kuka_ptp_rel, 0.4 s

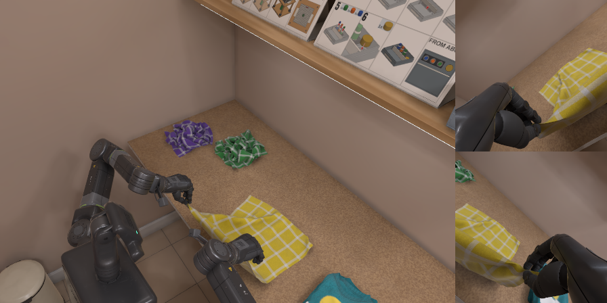R joints 132 56 -79 134 83 -91 73, 406 -169 257, 20 2 -98, 97 9 21, 0, tips 17 44 122, 22 59 125, 4 58 125, -12 54 122, -28 56 109. L joints 119 53 -70 138 76 -96 78, 404 156 227, 20 -2 -98, -98 8 -20, 0, tips 15 -36 124, 23 -48 125, 4 -46 125, -13 -47 122, -27 -49 109. Torso joints 185. Base. Camera -4 -640 1239, 45 60 -66, 79 -61 -2

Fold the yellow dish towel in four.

R: PTP_REL {A1 -0.95, A2 -0.21, A3 -0.48, A4 -0.77, A5 -1.27, A6 0.62, A7 -0.58}
L: PTP_REL {A1 -0.88, A2 0.03, A3 -0.51, A4 -0.64, A5 -1.28, A6 0.65, A7 -0.70}
